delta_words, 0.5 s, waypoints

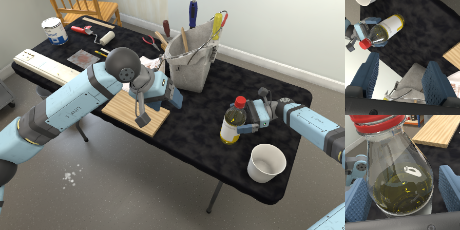R 221 689 494, -98 21 -8, -8 1 100, 94. L -27 476 399, 52 85 10, -84 48 26, 62. Camera 829, -2 80 60, 100 3 0

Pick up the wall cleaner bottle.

R left 8 down 50 near 1 tipaway 0 L right 0
